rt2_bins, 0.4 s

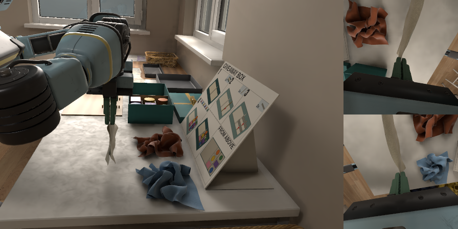R 510 -99 154, -1 1 -100, 100 0 -1, 2. L 512 91 154, 0 0 -100, -100 0 0, 2. Base. Camera 552 -815 444, 15 92 -35, 99 -14 7

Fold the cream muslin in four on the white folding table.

0 132 129 110 128 121 127 245 132 128 110 129 121 128 245 128 128 128
